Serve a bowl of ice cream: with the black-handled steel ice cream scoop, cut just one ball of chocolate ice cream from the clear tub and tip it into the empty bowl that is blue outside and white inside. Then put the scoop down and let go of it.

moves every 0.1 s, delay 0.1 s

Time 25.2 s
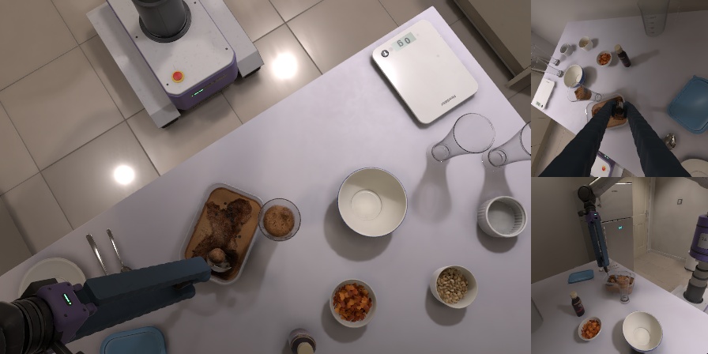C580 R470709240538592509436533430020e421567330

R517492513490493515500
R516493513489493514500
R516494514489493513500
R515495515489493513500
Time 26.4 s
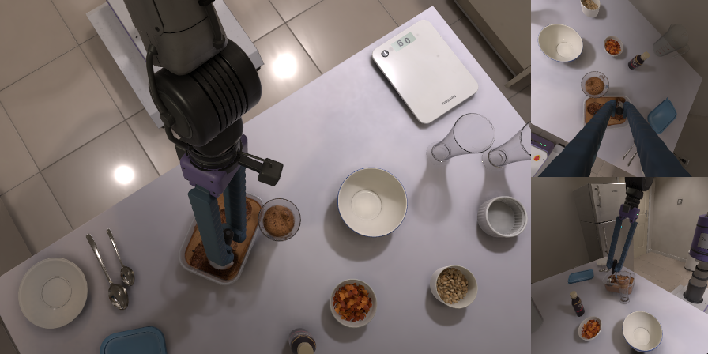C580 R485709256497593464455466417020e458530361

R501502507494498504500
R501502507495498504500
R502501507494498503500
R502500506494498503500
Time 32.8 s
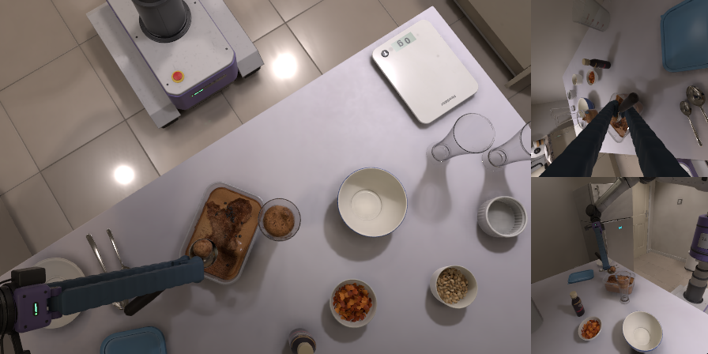C580 R467718244567573513425566512007e402586324

R501499509511515498500
R501499509511515498500
R502500510511515498500
R502500510511515498500
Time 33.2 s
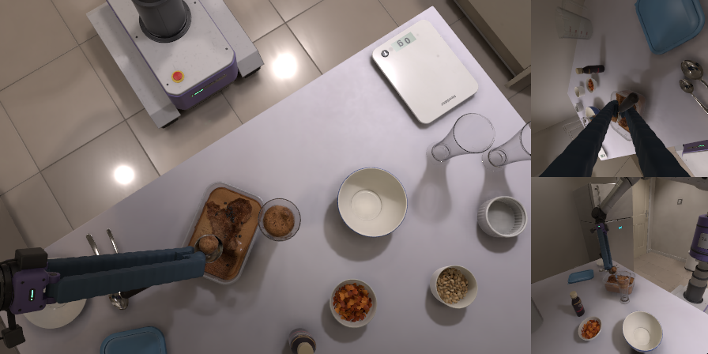C580 R468719247572569508434564539007e399580325

R503500509511515499500
R504500510511515499500
R504501510511515498500
R503500510511515498500
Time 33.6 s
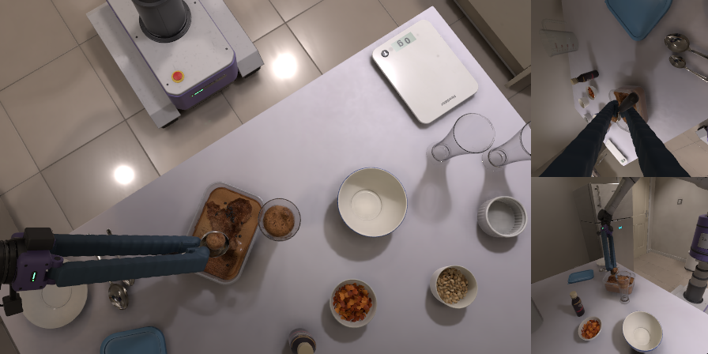C580 R469720251575567502447557563007e397574327

R504501510511515498500
R505501511511515498500
R505501511511514498500
R505502510511514498500
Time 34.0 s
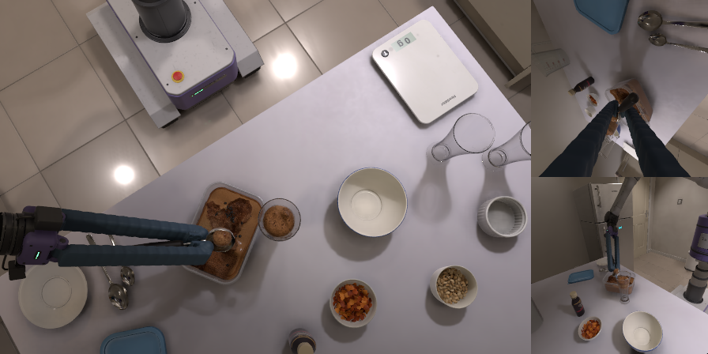C580 R471722256576564495466547582007e397569329

R506503510511514498500
R507502511511515498500
R507501511511515498500
R507501511511515499500
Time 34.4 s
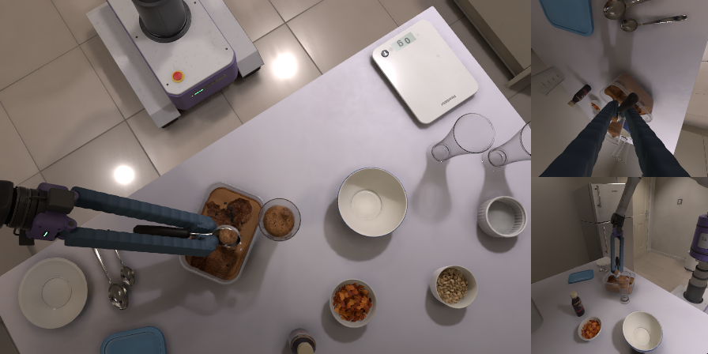C580 R474723260577563487488533594007e398564331

R507501510511514499500
R508500510511514498500
R509501510511515498500
R508502510510515498500
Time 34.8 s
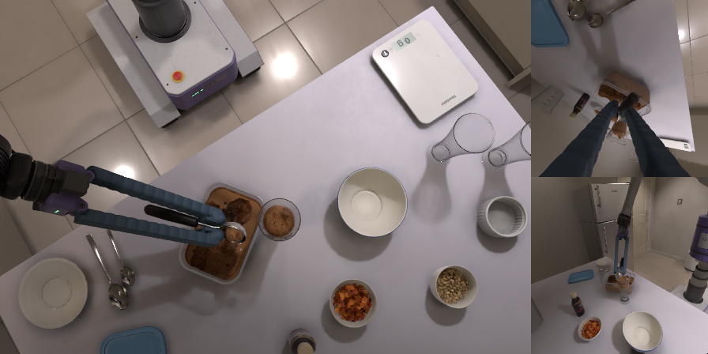C580 R478725264574564480511517598007e402559333

R508502509510514498500
R507504508510513498500
R506509506508510498500
R503512504505508499500
